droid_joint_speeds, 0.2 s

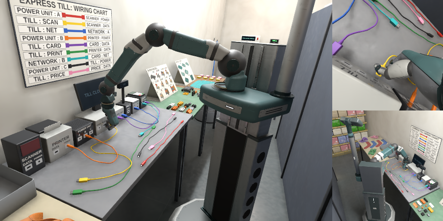R joints 43 67 75 37 -162, 479 -430 837, 29 -53 -80, -38 70 -60, 0, tips 52 46 115, 20 41 117, 5 36 70. Torso joints 752. Base. Camera 757 590 1343, -51 -78 -36, -85 53 5

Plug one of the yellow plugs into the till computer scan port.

[0.00, 0.00, 0.00, 0.00, 0.00, 1.00, -0.002, -0.005, -0.001, 0.005, 0.004, 0.008, 0.000, 0.000, 0.000, 0.000, 0.000, 0.000, 0.00]
